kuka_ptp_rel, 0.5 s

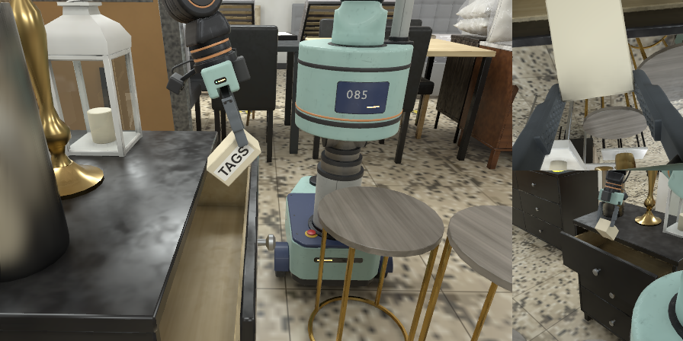R joints 20 64 -27 70 43 68 25, 594 -319 813, 1 31 -95, -99 -10 -5, 59. Torso joints 114. Camera 1182 -287 1023, -91 -1 -42, -1 100 1

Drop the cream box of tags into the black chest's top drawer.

PTP_REL {A1 0.44, A2 1.07, A3 0.05, A4 -1.82, A5 0.51, A6 2.49, A7 3.72}
GRIP(56.5)
